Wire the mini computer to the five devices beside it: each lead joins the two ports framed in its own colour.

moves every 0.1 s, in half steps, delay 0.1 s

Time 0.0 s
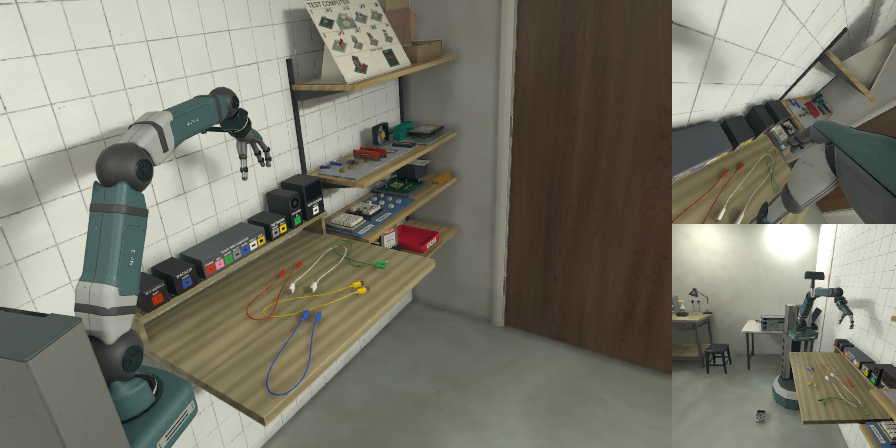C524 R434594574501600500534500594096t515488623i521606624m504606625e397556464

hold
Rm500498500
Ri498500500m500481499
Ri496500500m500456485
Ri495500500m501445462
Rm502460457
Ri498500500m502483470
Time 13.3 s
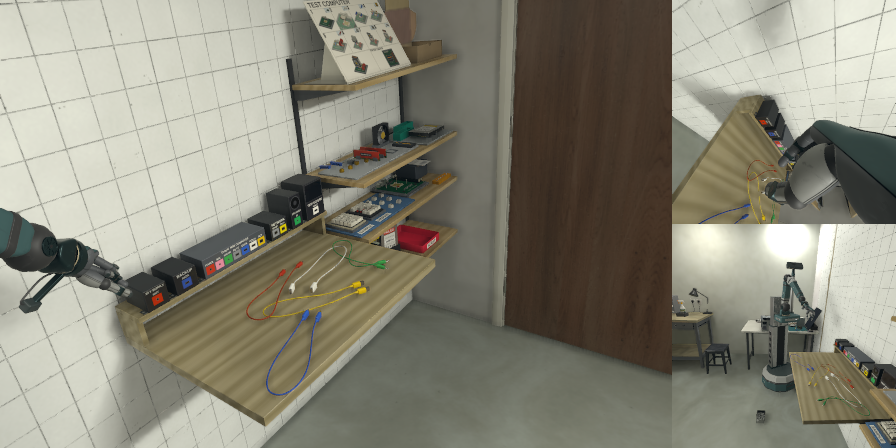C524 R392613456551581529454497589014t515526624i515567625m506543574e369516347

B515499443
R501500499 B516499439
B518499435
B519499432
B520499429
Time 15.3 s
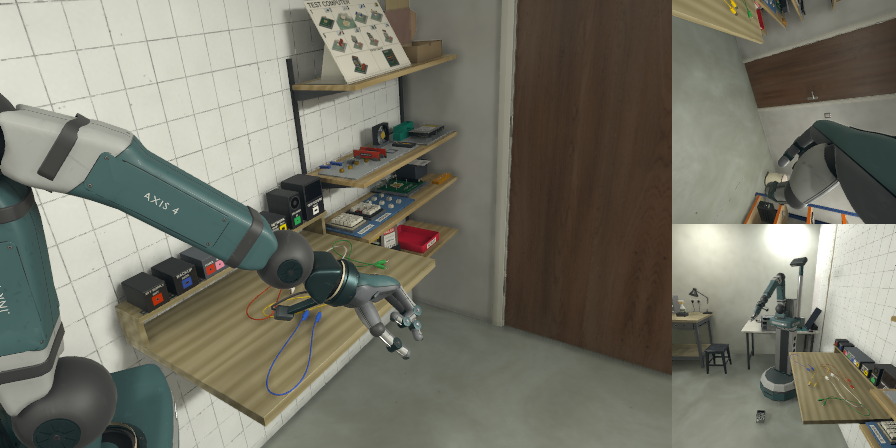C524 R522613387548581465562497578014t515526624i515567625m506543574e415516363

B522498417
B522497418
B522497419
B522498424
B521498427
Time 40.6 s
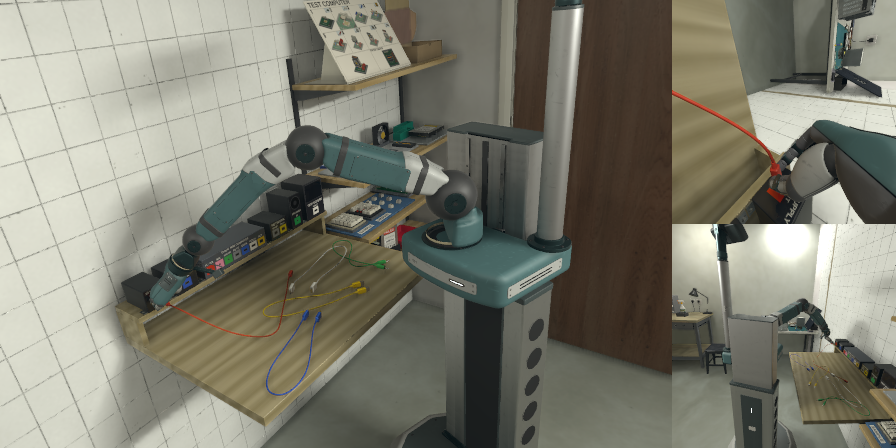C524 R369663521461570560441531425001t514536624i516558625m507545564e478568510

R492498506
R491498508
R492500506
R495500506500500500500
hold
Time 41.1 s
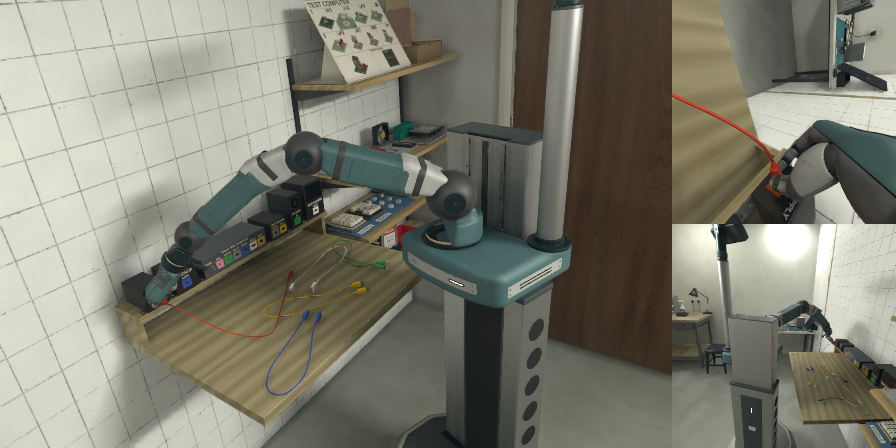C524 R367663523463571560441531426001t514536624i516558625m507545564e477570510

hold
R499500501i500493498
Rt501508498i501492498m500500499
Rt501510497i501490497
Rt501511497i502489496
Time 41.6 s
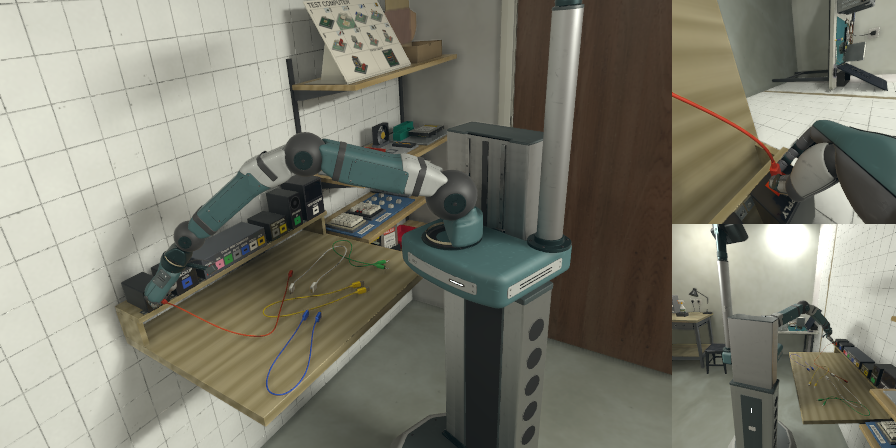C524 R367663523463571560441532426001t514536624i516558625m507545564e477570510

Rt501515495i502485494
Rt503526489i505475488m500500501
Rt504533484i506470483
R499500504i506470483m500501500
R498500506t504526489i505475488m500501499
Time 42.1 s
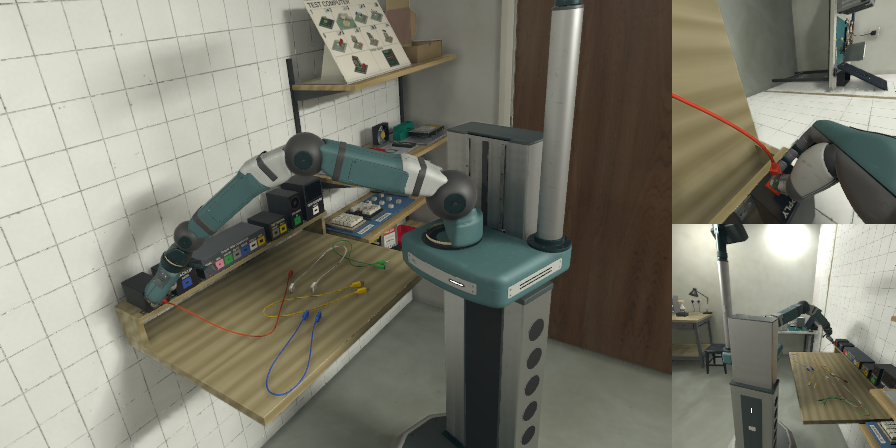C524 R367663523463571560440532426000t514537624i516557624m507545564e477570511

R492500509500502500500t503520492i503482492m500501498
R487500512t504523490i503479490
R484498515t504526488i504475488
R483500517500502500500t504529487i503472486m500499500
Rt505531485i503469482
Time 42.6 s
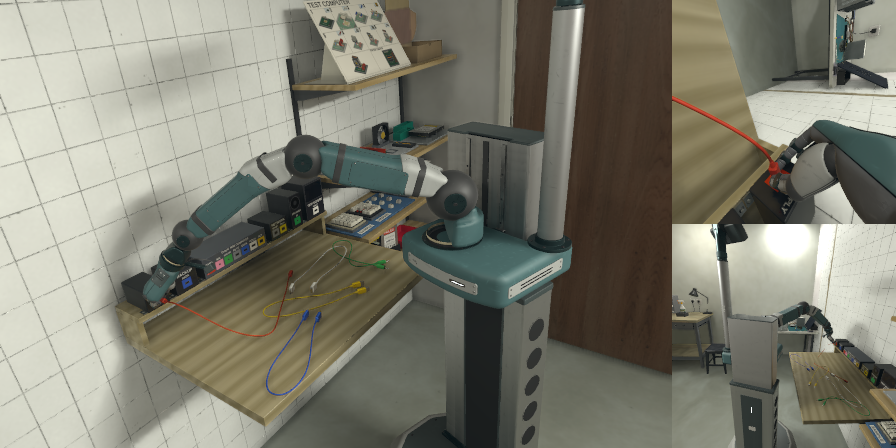C524 R365662525464571560440532427000t514538623i519558625m507546562e476573511

R491500510i504469483
R491500513t504531484
hold
R494502510t502524490i503475489
R496500504t501508498i501491497
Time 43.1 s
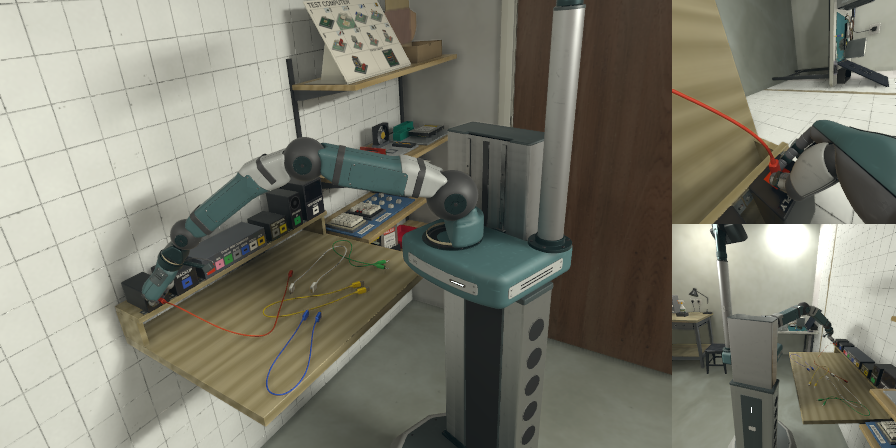C524 R365662525464571560440532427000t516539623i517559625m507545562e476573511

R501500499500500500500t500498500i499500500
Rt499495500i499502499
R501500499t499492500i499503499m500500501
R499500499500500500500t500491501i499504500m500499505
R500500497t500492501i499504500m500498507
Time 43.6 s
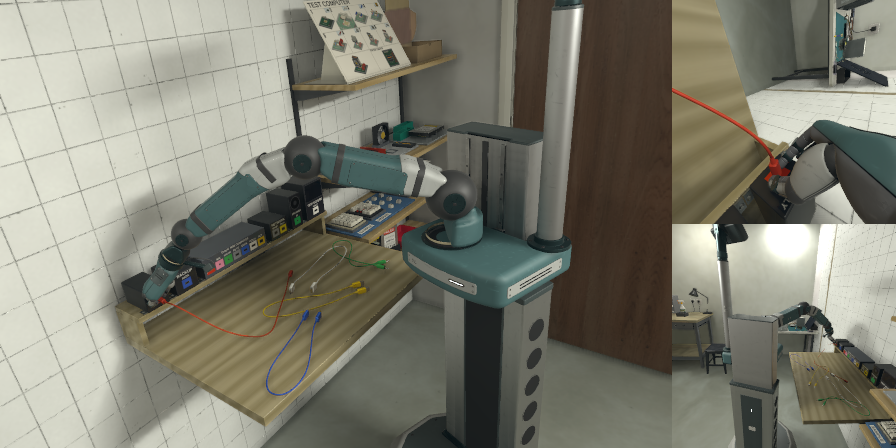C524 R365662525464572560440531427008t516530624i516564625m507544565e476572511

Rt499494501i498505500m500498507
R501498496t499499500m499500503
R508486485500498500500t500501500i499501500m499500502
R518468473500496500500i500498500m500500502
R529444467497498500500i500497500m500500502
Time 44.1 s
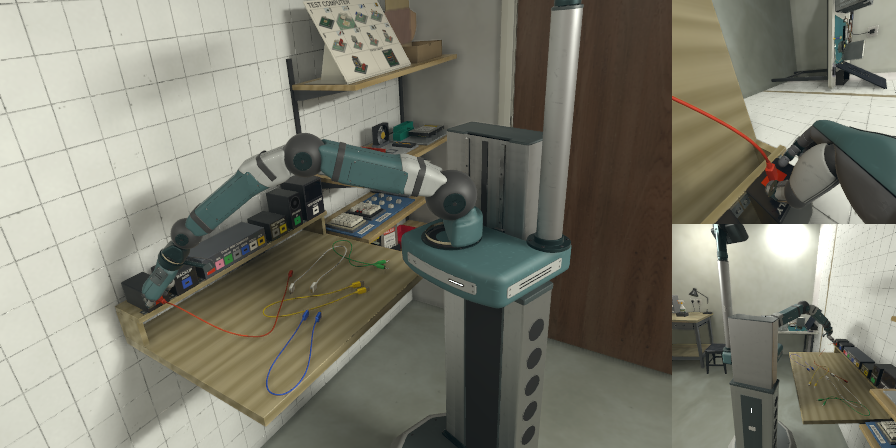C524 R367657521463572559441531426011t515528624i515567625m506542571e478568510

R539430465493504499500t500499500i500499500m500500502
R551428476489510501500m500500502
R563438495489514501500m500501502
R573466530490518502500
R576494559492522503500
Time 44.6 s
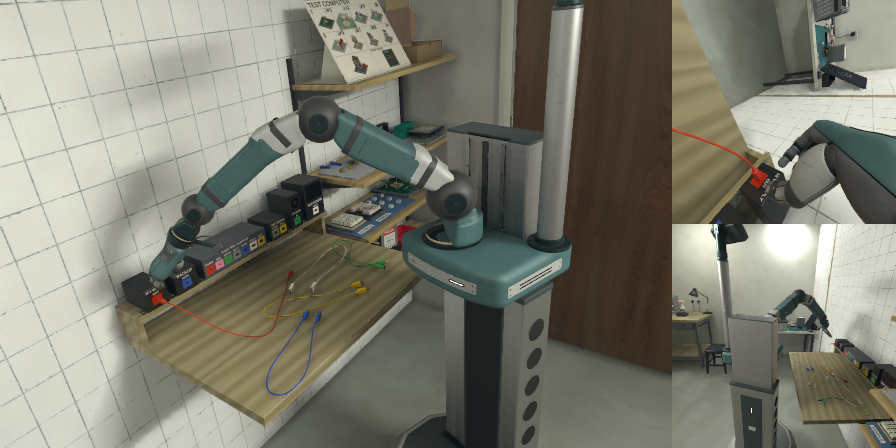C524 R384643521468576556432523430013t515527624i515567625m506543574e490547509

R573512575493522502500
R570520581495522503500
R569524582496522504500
R569526582497522503500
R566528582497520503500
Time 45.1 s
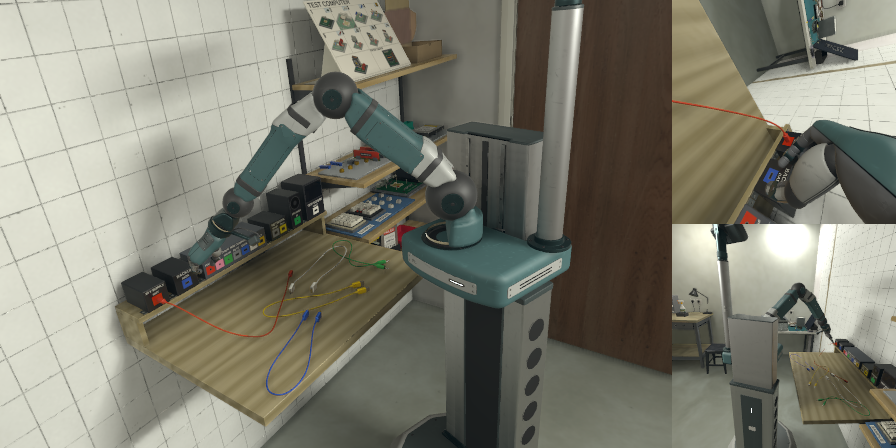C524 R403649541477578558419517444013t515527624i515567625m506543574e498540517

R563530583497522503500
R562530584497522503500
R565532584497522503500
R563532583498522506500
R563534583498524506500
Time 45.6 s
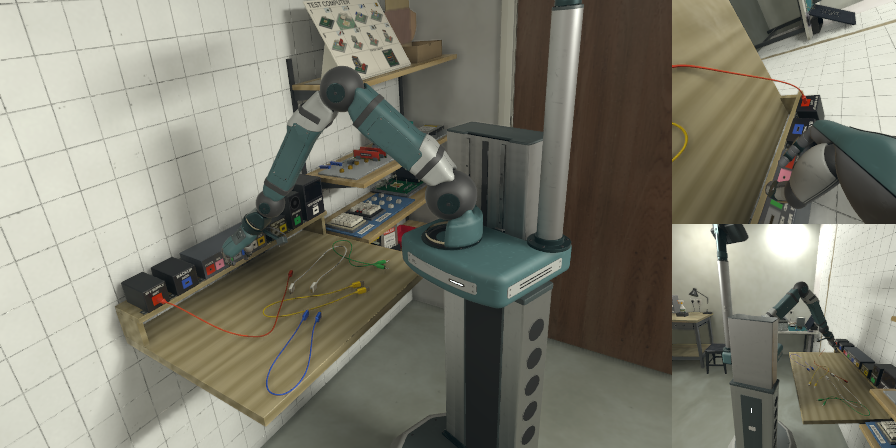C524 R418657561485579560409513460013t515527624i515567625m506543574e501539526

R563536583499524504500
R563538583499524504500
R562544581499524504500
R558550576499522504500
R549556565499520504500
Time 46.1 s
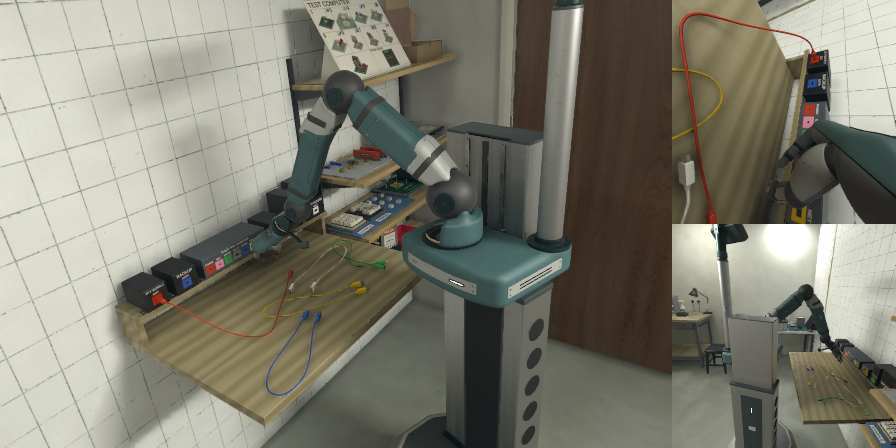C524 R435668581494580560402508480013t515527624i515567625m506543574e501544538

R540560551499516507500
R528556535500512506500
R518548524500508503500
R511528512
R504508504499502501500
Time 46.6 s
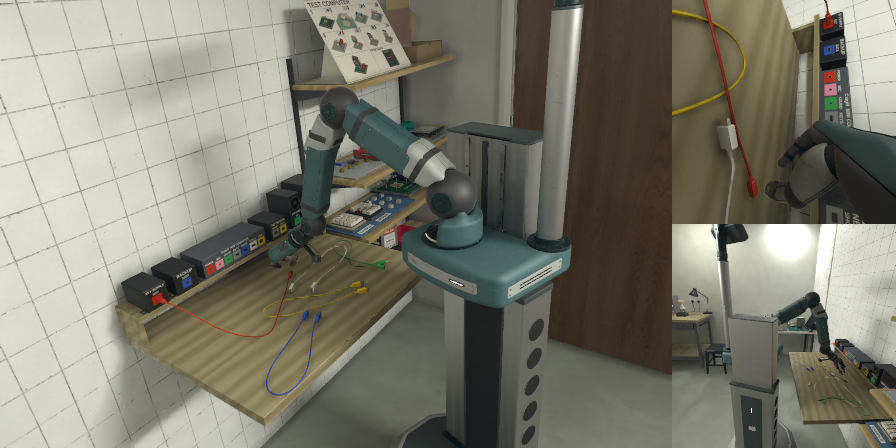C524 R442682590497580560401504490013t515527624i515567625m506543574e498554546

hold
hold
R501508514500502500500
R503516530501504501500
R504524535500506500500
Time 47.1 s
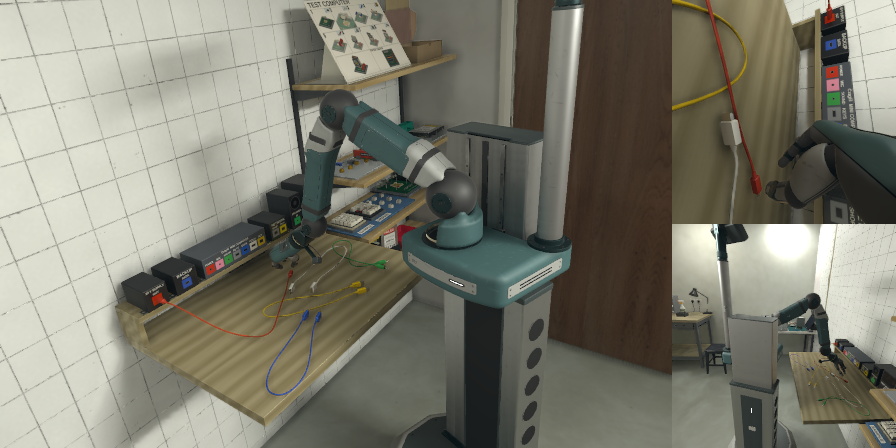C524 R442683593498580560400503493013t515527624i515567625m506543574e498556548

R503530532501504499500
R501532520501502499500
R501530508
R500526503
R501520501
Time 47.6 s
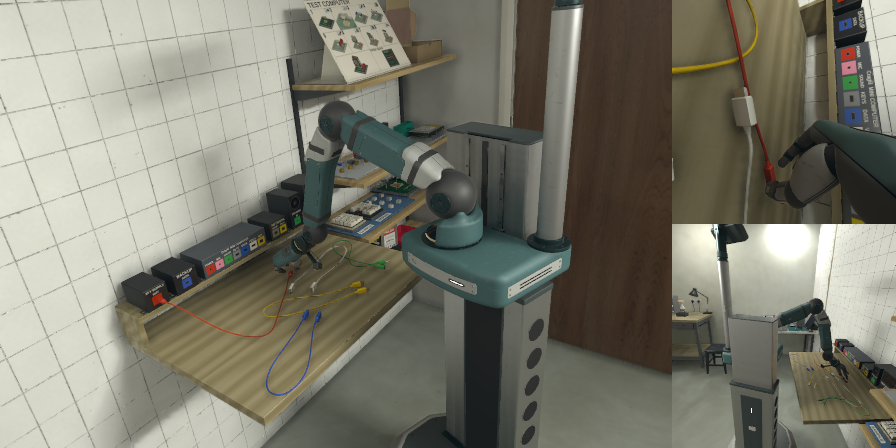C524 R442692598500580560400504495013t515527624i515567625m506543574e495563552

R501512499
hold
Rt500505500i500496500
hold
Rt500505500i500495500
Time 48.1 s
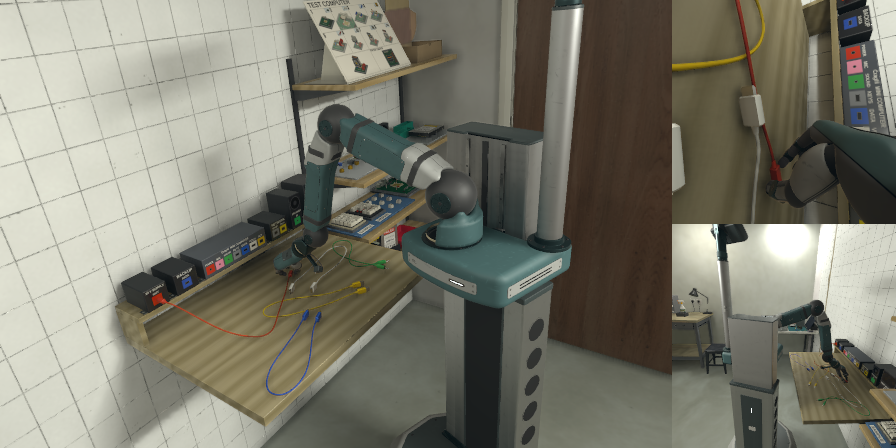C524 R442692598500580561400504495008t515531624i515565625m506543574e495564553

Rt500504500i501495500
Rt500504500i501495500
Rt500504500i501494500
R501502501t500504500i501494500
Rt500502500
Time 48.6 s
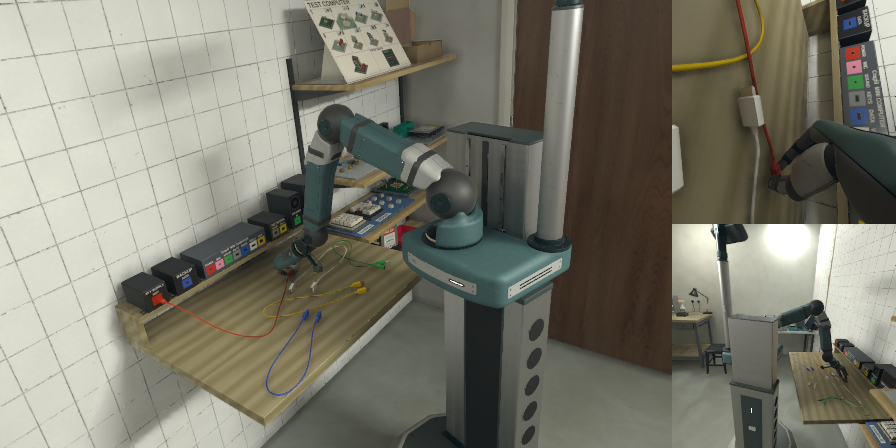C524 R442692598500580561400503495002t515536625i515561626m506543574e495564552

Rt500503499i501494498
Rt501507497i502491496m500500497
Rt501511496i502488495
Ri502490496m500500497
Rm500500497
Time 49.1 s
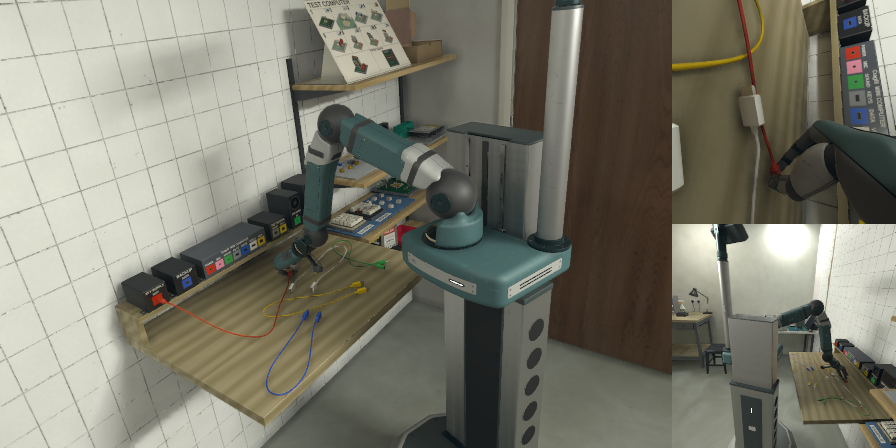C524 R442692598500580561400504495000t515536624i516559625m507544571e495564553

Rm500500497
Rm500500497
R500502500500500500500t501509497i501491497m500500497
R501504499506496502500t501507498i501492498m500500497
R503504497513494503500i501493498m500500497
R503504497517490505500t502506498m500500497
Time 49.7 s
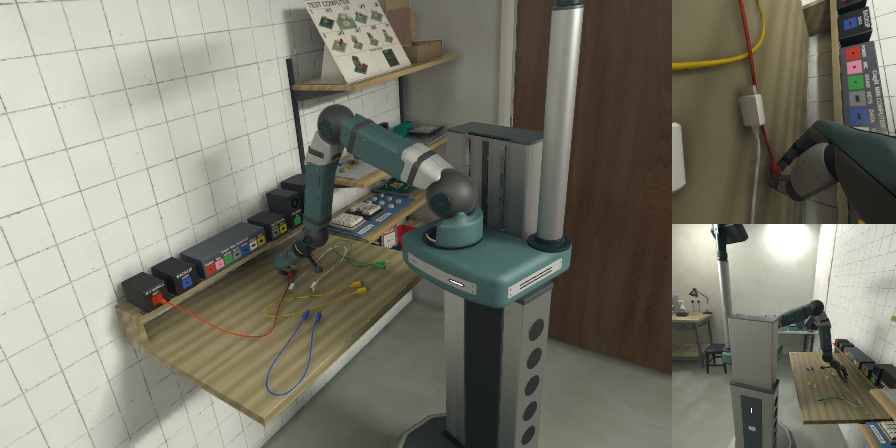C524 R442692598498578563400503493000t515536624i516559625m507544566e495565553

R503504497520490504500i501494498m500501498
R503504497519490506500t501505499
R501502499514492505500i501495499m500500501
R501502499509496502500
Rt501505499
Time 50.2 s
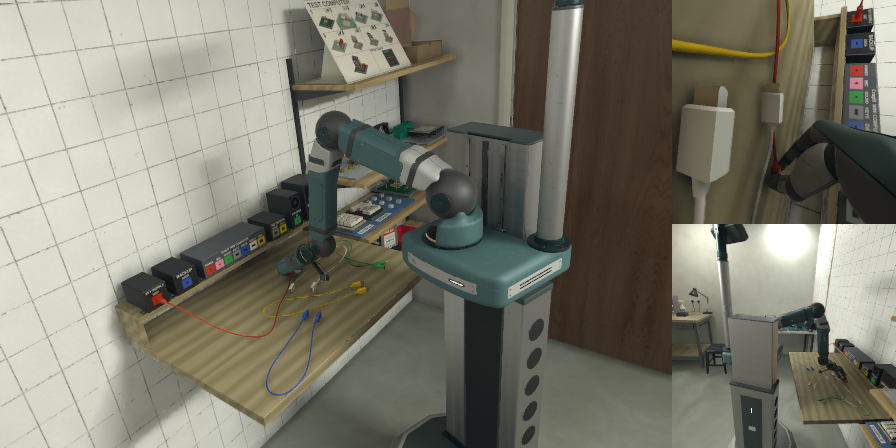C524 R443693597490567573401500486001t515536624i516559626m507544564e493569553

Rt501504499i500496499m500500502
hold
R500496500m500500502
R500470500500498497500t501506498i501494498
R498442496502496494500i501493498m500500499
R485428478506488490500t500507498
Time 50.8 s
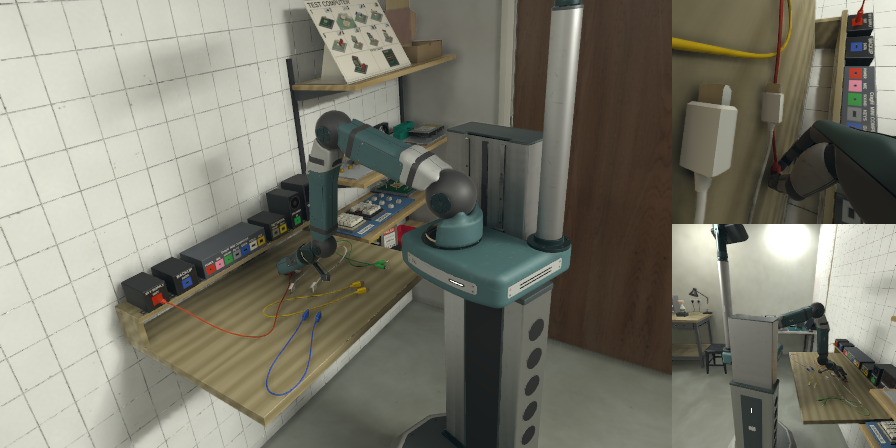C524 R443688597489566574401501485001t516536624i516559626m507544567e495563551

R468430458508478485500
R456446445509474481500m500500499
R450460439509472481500
R447470437510470482500
R445474435510470482500
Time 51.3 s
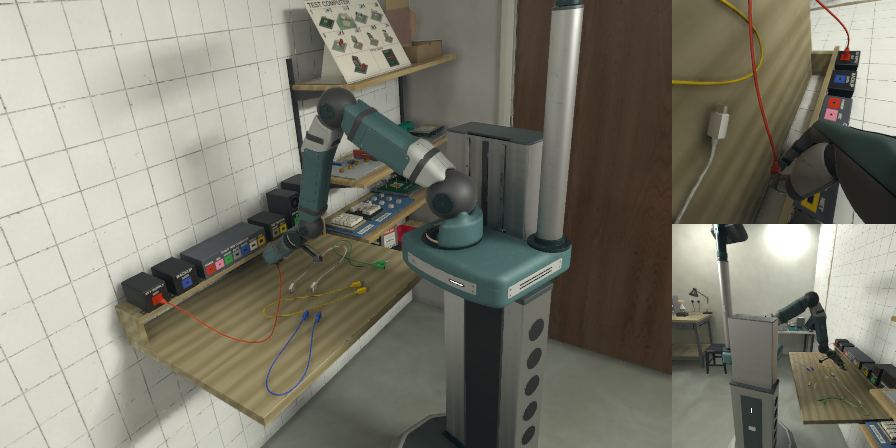C524 R432673585482562576408517465000t515536624i516559626m507544565e496551539

R445478432509470484500
R443480431509470484500t501508498i501492498
R443482431509470484500t501507498i501493498
R441480434509470484500i501492498
R439480436512470484500t501509497i501491497m500501499
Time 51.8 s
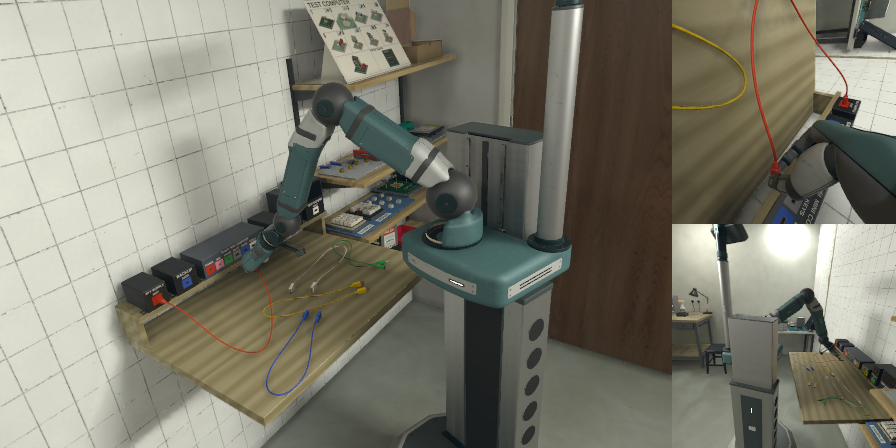C524 R417668568471559575425535443000t515536624i516559626m507544565e494548529

R439480436510470485500t501508498i501492498
R443484447509474487500t501509497i501491497m500500499
R448488462508478488500t501510497i502490497m500500499
R457492486507486493500t501512496i502488496
R466496505t501510497i502490497
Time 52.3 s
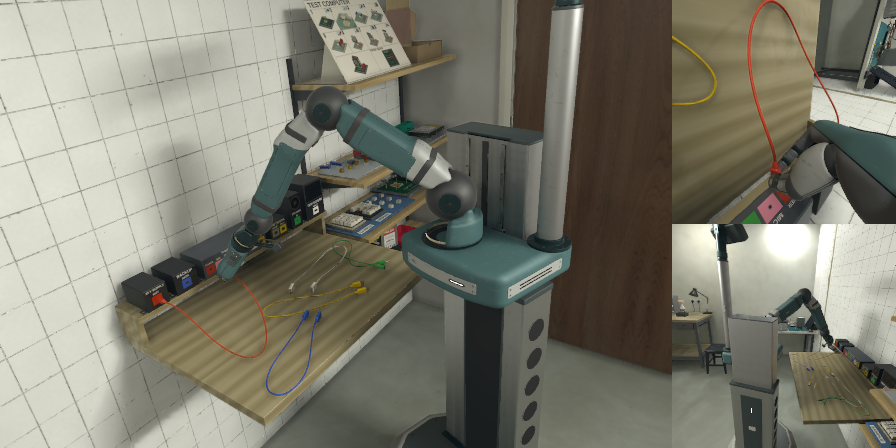C524 R402663555460557572446549432000t515536624i516559626m507545564e490550523

R479498508501498499500t501509497i501491497
R490500505t501506498i501493498
hold
Rt501507498m500500501
hold
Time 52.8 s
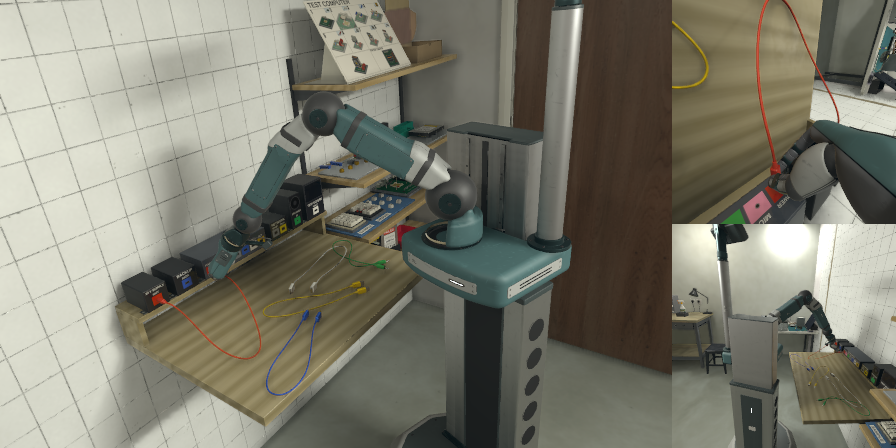C524 R398663556460556572448550431001t516536624i516559626m507545564e489551524

R500500500
R499500501500500497500
R493498502496500486500
R489496504494498476500
R489496504496498480500
R493498505
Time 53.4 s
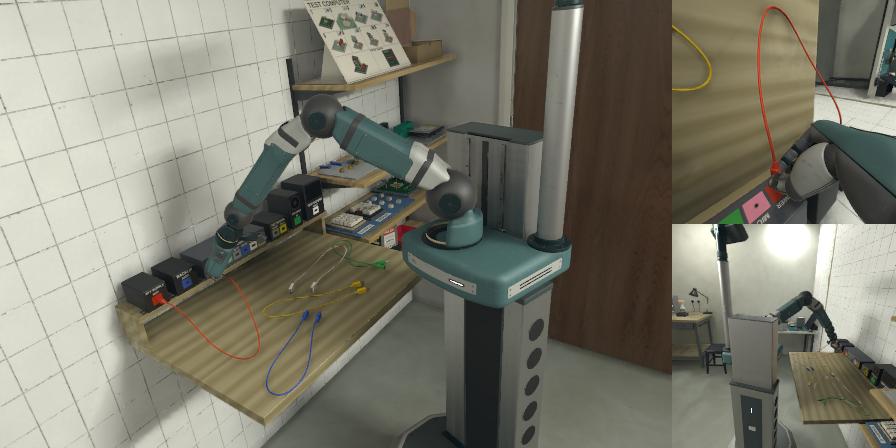C524 R396663557467563570455555430001t516536624i516559626m507545564e488553524

R492498506
R491498508500502500500
R493500507
R495500506
hold
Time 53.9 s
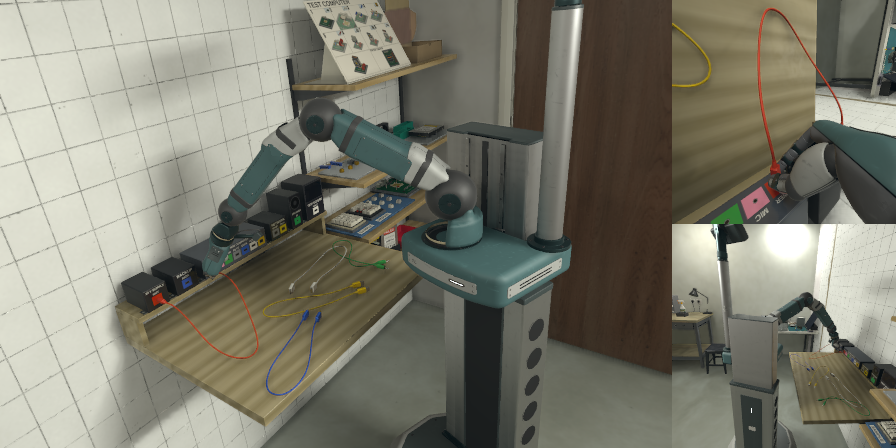C524 R395662558468563570455555430001t516536624i516559626m507545564e487555525

R500498503
R500498503t501509497i501491497m500500499
Rt501510497i502490497
Rt501512496i502488496
Rt501513495i502487495
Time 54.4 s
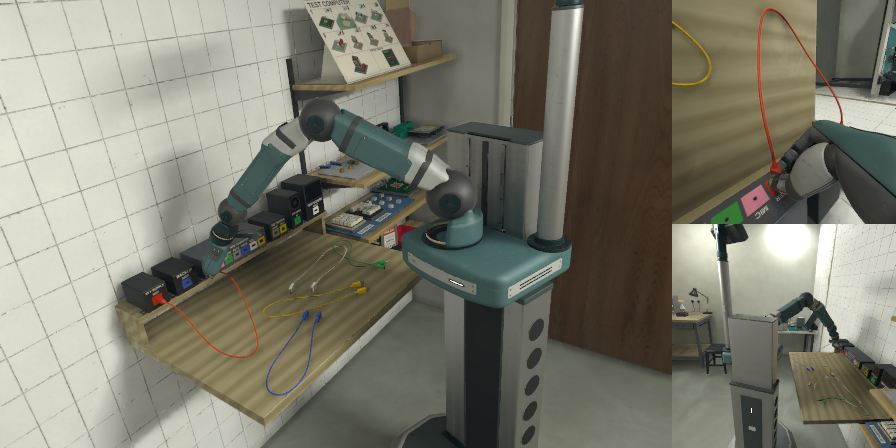C524 R395662559468563571455555430000t516537624i517559626m507545563e487555525

Rt501511496i501489496
Rt501514495i502485494
R500502503t501515495i502484494
R499500504t502519493i503481492
R498498506t502517494i503483494
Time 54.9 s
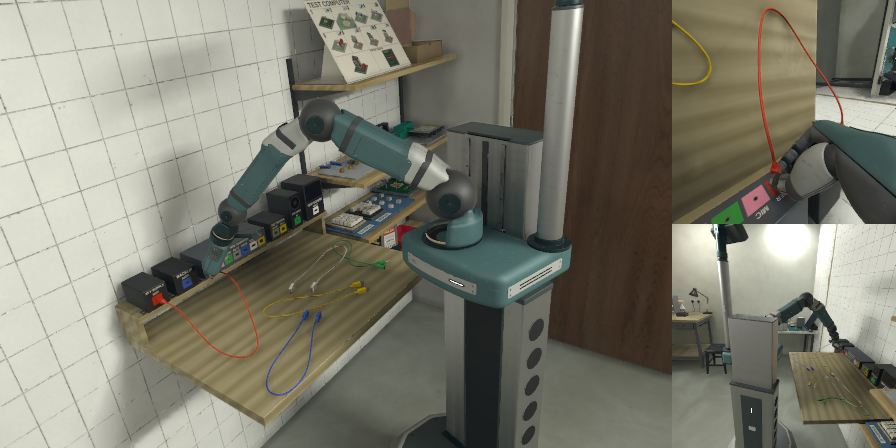C524 R395662559468563571455555430000t516537624i516558625m507545563e487555525

R492498509500502500500t503520492i504479492
R488498513t503523490i505476489
R484500515t503526488i504472486
R483500517t503528487i503469484
R487498515500502503500t503530485i507466482
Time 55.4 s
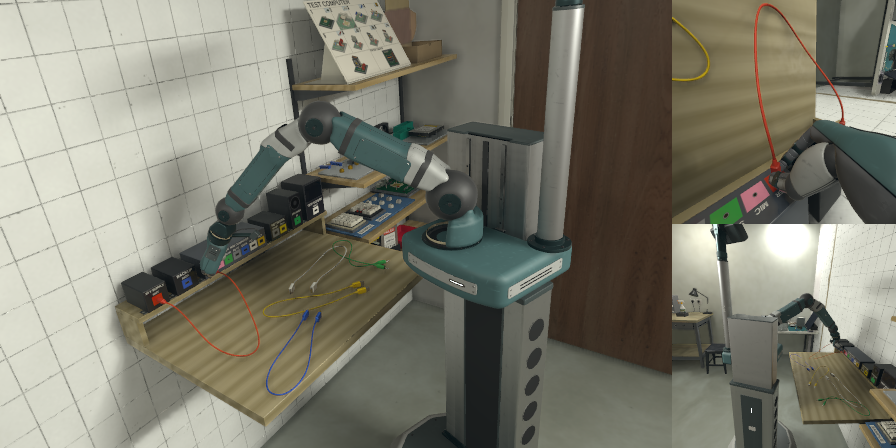C524 R393662560469564571454555430000t518539623i516559626m507545563e486557526

Rt501530485
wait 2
R496500504500500500500t500516494i503482493
R500500500t500501500i500499500
R500500500t500498500i500502500
Rt500496500i499503500
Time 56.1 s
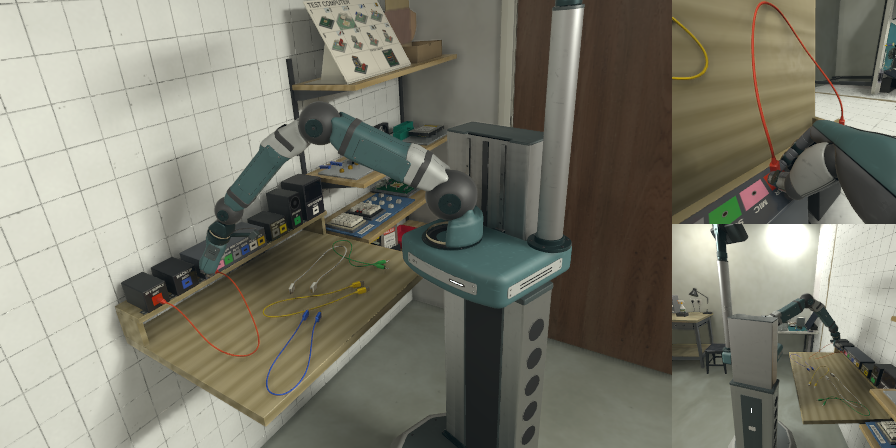C524 R393662560469564571454555430000t519538624i516561626m507545563e486557526

Rt499493500i499505499m500500502
R501500501t498493500m500501504
Rt498495500i500502499m499500505
R503496497t498497501m500497505
R507484483500498500500i500499500m500497505
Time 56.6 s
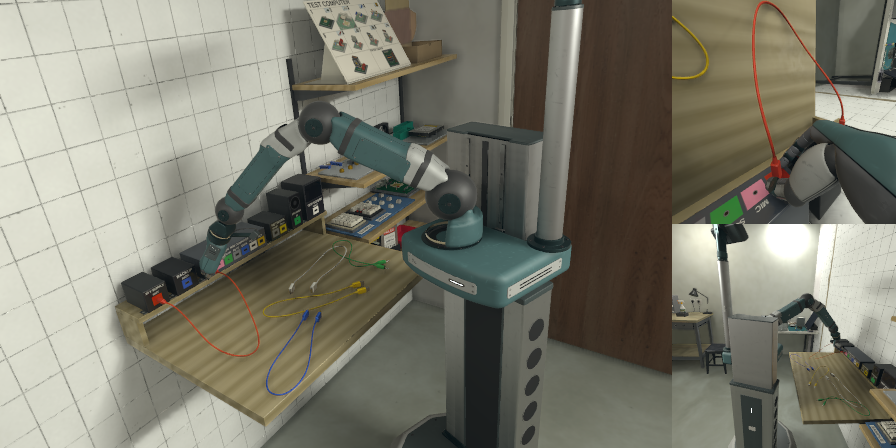C524 R393662561469564571454555430010t517530624i515566625m506545568e486556526

R516468466499496499500m500499504
R528448456497500500500t499500500m499501504
R538430454494502500500t499496500i500504500m500500502
R550426464495502493500m500501502
R558434479498498485500i500503500
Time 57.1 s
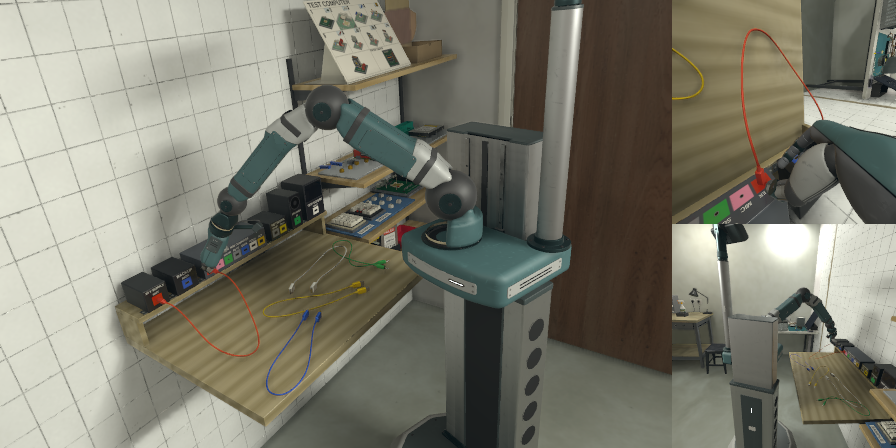C524 R401648550469566569455553428015t515526625i515568625m507543574e496542520

R556456497501490477500
R552480511504482471500
R545496519505478467500
R541502523504476469500
R540504527502474470500
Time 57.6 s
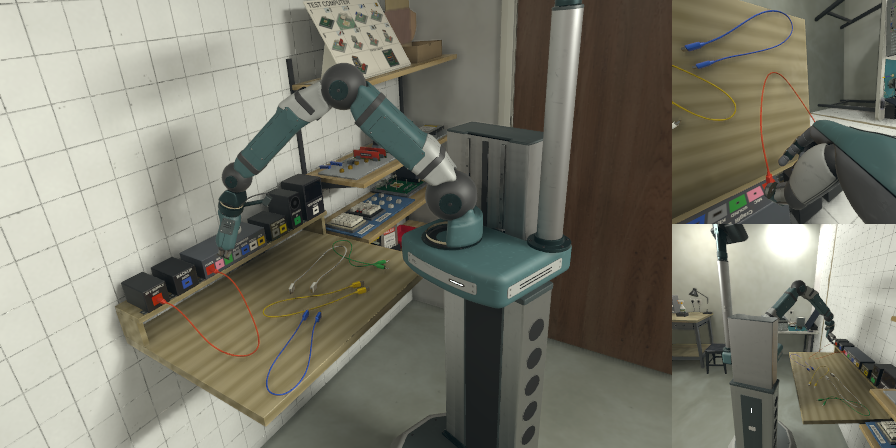C524 R414642551475570567478563425017t515525625i515569625m506544574e502537520

R540506527501474469500
R538508526500474470500
R536510526498474472500
R536512526495472472500
R536514529493474472500
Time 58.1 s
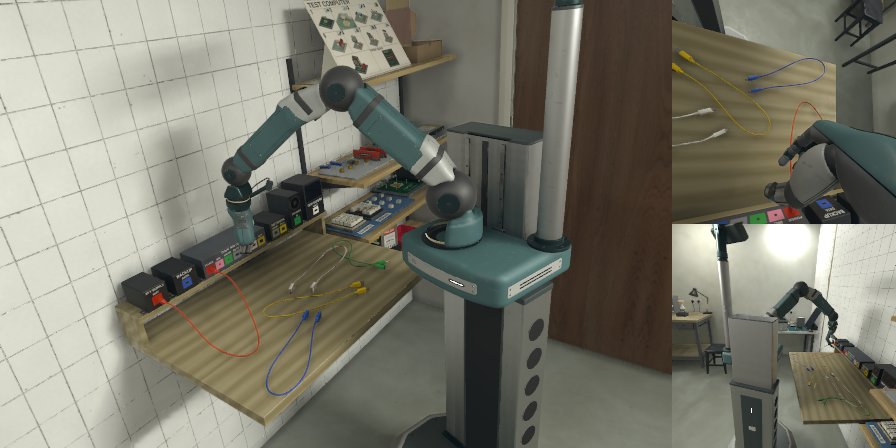C524 R424644558478577560515564424017t515525625i515569625m506544574e500540525

R534516528491474474500
R536518526488474474500
R533522524487474475500
R533528524484474475500
R530534524483474477500
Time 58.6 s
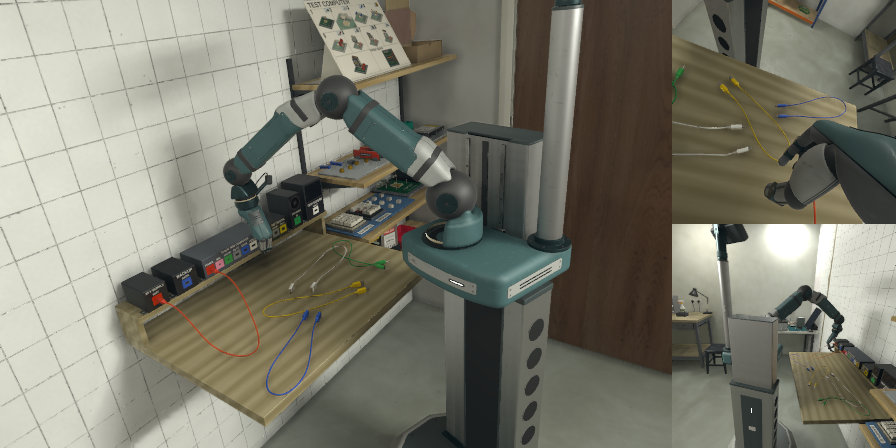C524 R434650565484587547547549427017t515525625i515569625m506544574e496547531

R528542522482474478500
R525560520479476479500
R519574517478476480500
R513584512479478484500
R509584508484482488500
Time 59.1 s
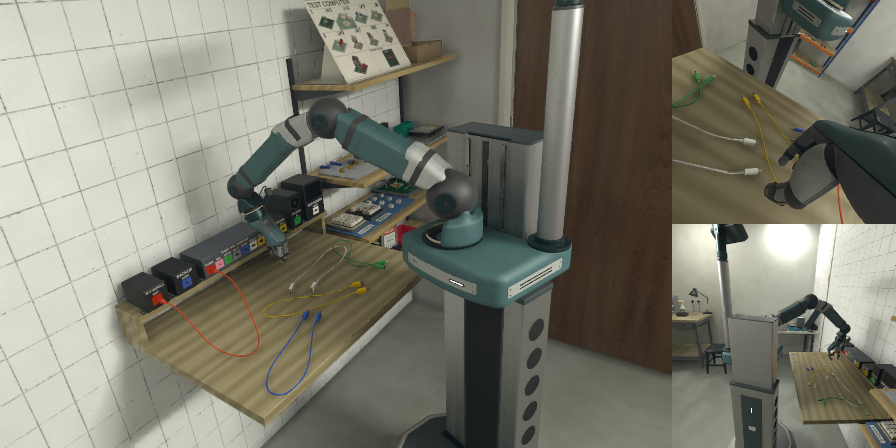C524 R441668570494597525573521435017t515525625i515569625m506544574e488563540

R506574505487486491500
R504558504490490494500
R501534501
R500510500499498499500
hold
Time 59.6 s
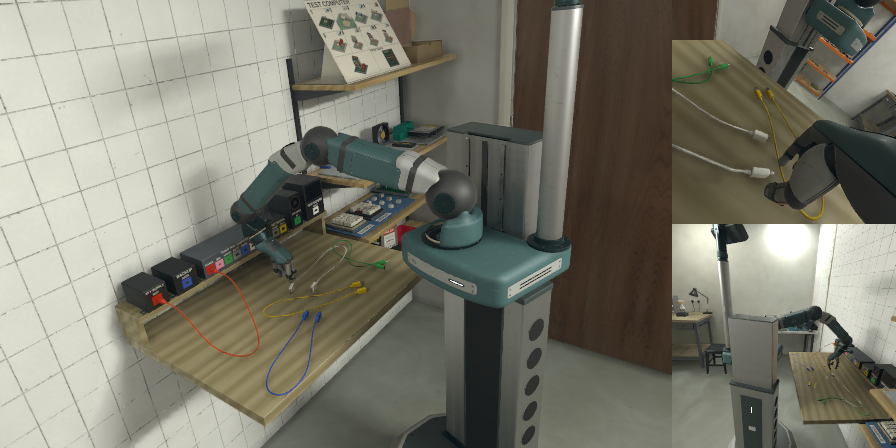C524 R443681571498599516579512440017t515525625i515569625m506544574e484575543

hold
R510514509501502501500
R521528516500504503500
R519534514500504500500
R509536508500502500500
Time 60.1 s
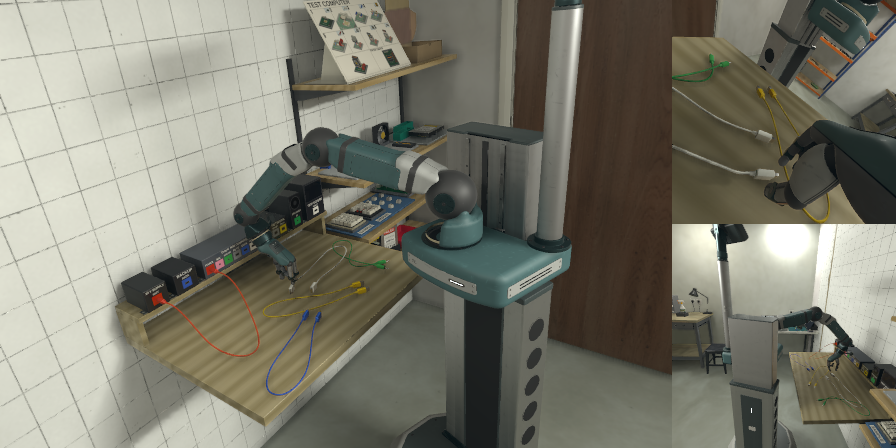C524 R445684573497599516578512438017t515525625i515569625m506544574e485577546

R501534501
R500524500
R501514499
hold
hold
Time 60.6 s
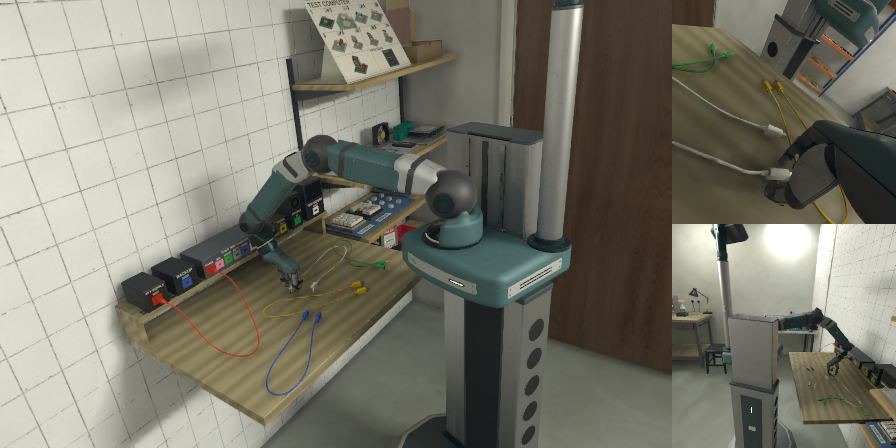C524 R446691573497599516577512438017t515525625i515569625m506544574e484581546

Rt500507500i500496500
hold
Rt500507500i500495500
Rt500506500i500495500
Rt500505500i500495500
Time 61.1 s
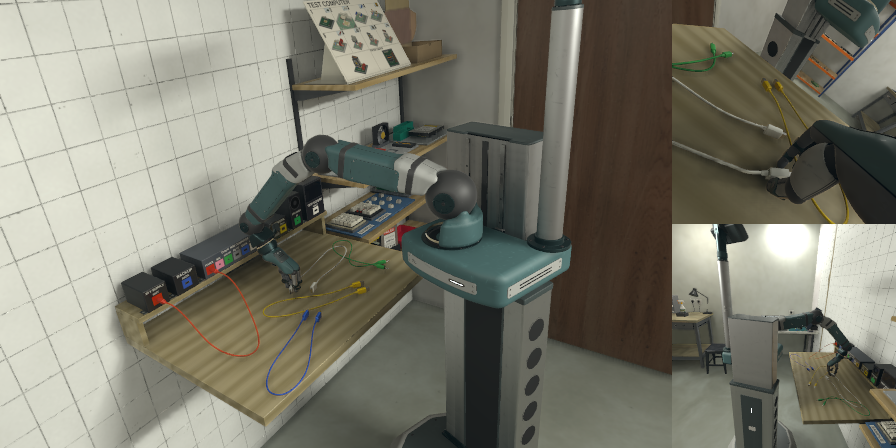C524 R446691573497599516577512438006t515533625i516564625m506544574e484581546

Rt500505500i500495500
Rt500506500i500495500
Rt500503499i500498499
Rt501506498i501495498m500500498
Rt501510496i501491497m500500497
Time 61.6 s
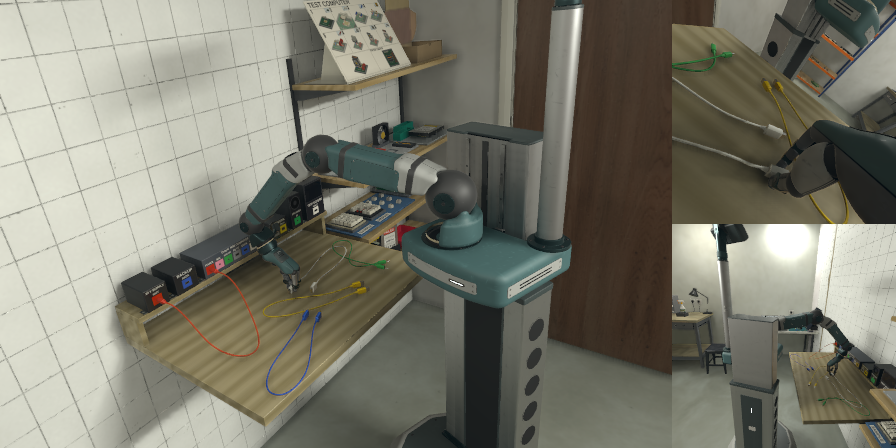C524 R446691573497599516577512438000t515537625i516560625m506544574e484581546

Rt501510496i502490497m500500497
Rt501510497i502489497m500500497
Rm500500497
Rm500500497
Rm500500497
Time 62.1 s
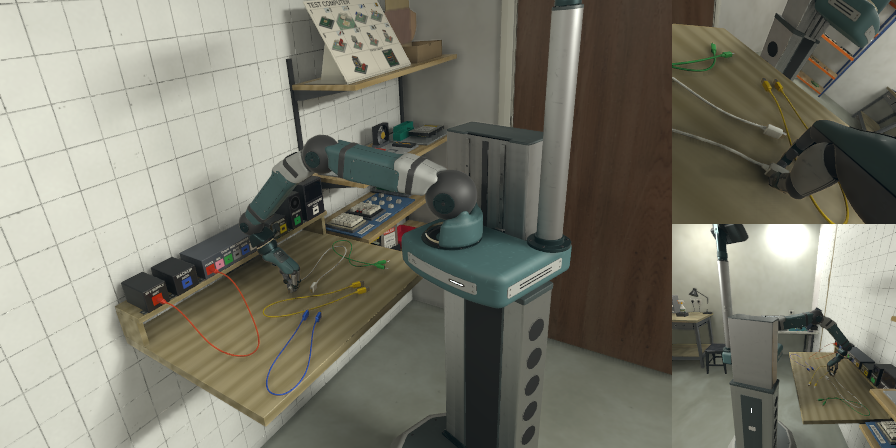C524 R446691573497599516577512438000t516538624i516559625m507544569e484581546

R500498500501502501500t500509497i501491497m500500497
R499490499507510501500t500508497i501492497m500500497
R500482497513518503500t500507498i501493498m500500497
R500478497519524506500i501494498m500500497
R500478497520528507500t500506498
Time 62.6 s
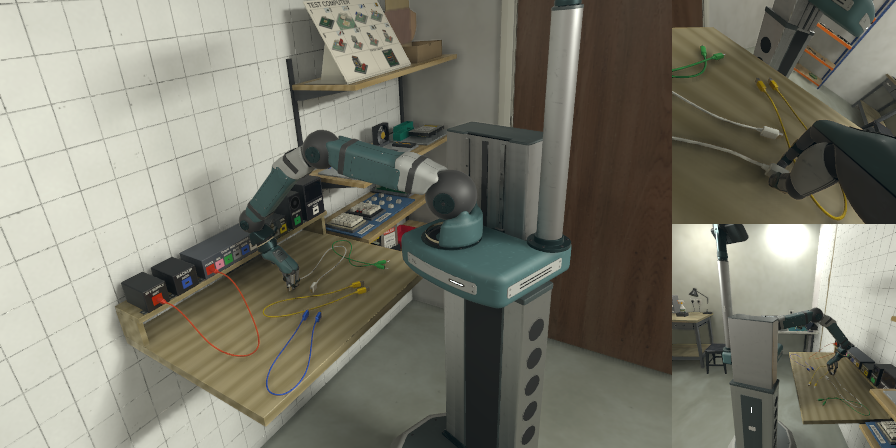C524 R446688573497597526569520431000t515537624i516559625m507544564e485575545

R500486497520530507500i501494498
R500492497520532507500i501495498m500500501
R500494497519532506500t500505498
R500496497517534507500
R500498500516534509500m500500501
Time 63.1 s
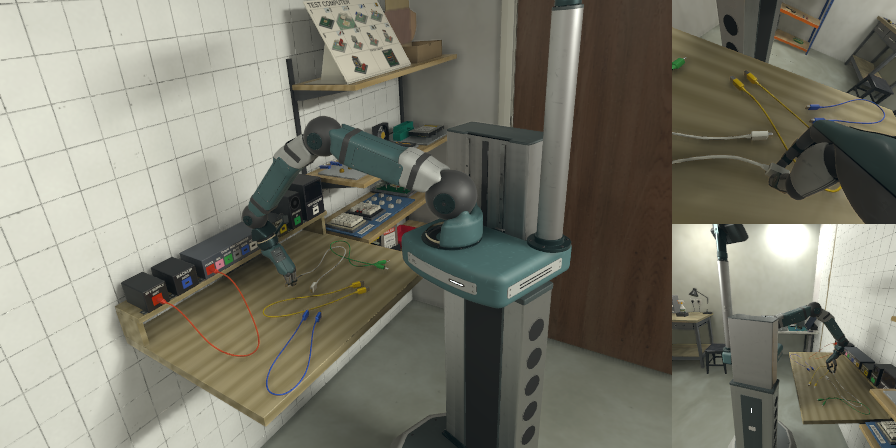C524 R446685573502590543544538419000t515537624i516559625m507544565e487568542

R500498500516532509500t500505499i500495499
R501498499515532510500
R499498499515534510500
R499500499512534511500
R499500499512534511500
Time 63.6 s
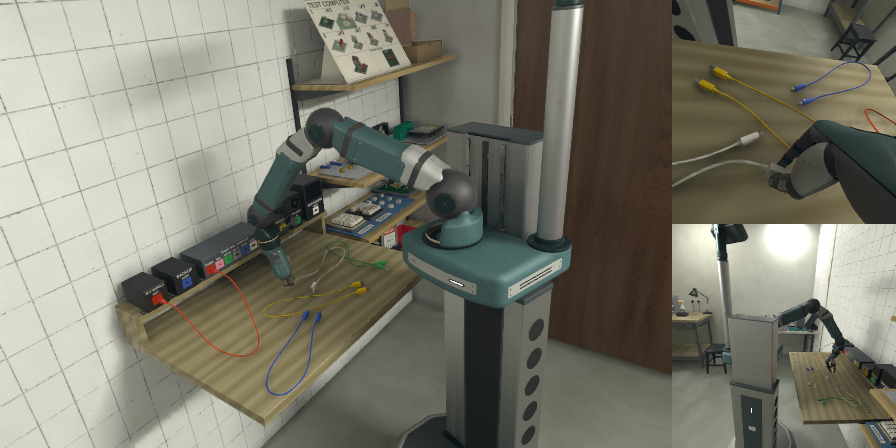C524 R446685573510583554511553416000t515537624i516560625m507544565e488563541

R500500500511534512500
R499498501511534512500
R499498501509536514500
R500500500508536512500
R500500500508534512500
